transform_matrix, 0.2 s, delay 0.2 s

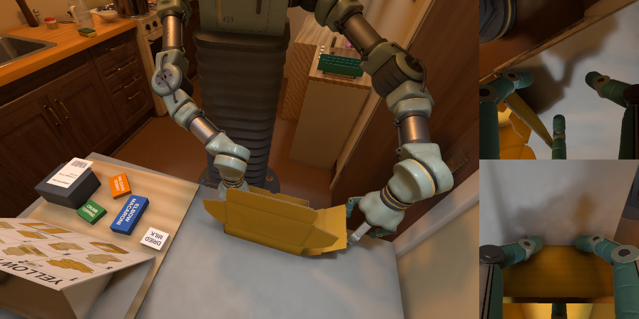R 527 50 15, 1 4 -100, -78 63 2, 46, tips 0 -32 146, 28 16 146, -26 15 145. L 573 394 84, -2 -12 -99, 15 98 -12, 73, tips 0 45 147, 38 -22 147, -39 -22 147. Base. Camera 907 101 649, -69 -8 -72, -14 99 3
right matrix: -0.627 -0.779 0.007 0.527 -0.778 0.627 0.040 0.050 -0.035 0.020 -0.999 0.015; gripper: 0.046; thumb: 0.000 -0.032 0.146; index: 0.028 0.016 0.146; middle: -0.026 0.015 0.145
left matrix: -0.988 0.151 -0.020 0.573 0.153 0.981 -0.121 0.394 0.001 -0.123 -0.992 0.084; gripper: 0.073; thumb: 0.000 0.045 0.147; index: 0.038 -0.022 0.147; middle: -0.039 -0.022 0.147
base: 0.000 0.000 0.000

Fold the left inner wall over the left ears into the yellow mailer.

right matrix: -0.628 -0.778 0.000 0.526 -0.778 0.628 0.032 0.049 -0.025 0.020 -0.999 0.007; gripper: 0.049; index: 0.027 0.016 0.146; middle: -0.029 0.017 0.148
left matrix: -0.988 0.142 -0.055 0.564 0.152 0.930 -0.333 0.331 0.004 -0.338 -0.941 0.101; gripper: 0.074; middle: -0.039 -0.022 0.146
